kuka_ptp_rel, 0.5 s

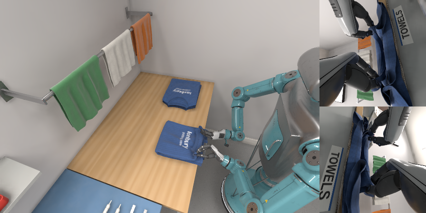R joints 57 21 -118 95 -63 -91 65, 480 -63 823, 94 -28 -18, 33 77 55, 0, tips 13 37 125, 21 52 125, 3 51 127. L joints 36 31 -90 98 -79 -73 57, 480 101 823, 93 33 -17, -37 77 -52, 0, tips 13 -35 125, 21 -49 125, 5 -50 127. Torso joints 279. Base. Camera 480 654 1730, 27 -67 -69, -94 -32 -6

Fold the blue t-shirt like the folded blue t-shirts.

R: GRIP(38.4)
R: SET_thumb({thumb_x -4.9, thumb_y -57.3, thumb_z 20.6})
R: SET_index({index_x 1.7, index_y 45.7, index_z 12.0})
R: SET_middle({middle_x -1.0, middle_y 37.4, middle_z 7.5})
L: PTP_REL {A1 -0.06, A2 0.00, A3 0.06, A4 -0.08, A5 -0.10, A6 -0.05, A7 0.41}
L: GRIP(39.8)
L: SET_thumb({thumb_x -5.1, thumb_y 55.5, thumb_z 19.1})
L: SET_index({index_x 2.6, index_y -50.5, index_z 13.1})
L: SET_middle({middle_x -1.0, middle_y -38.4, middle_z 7.0})
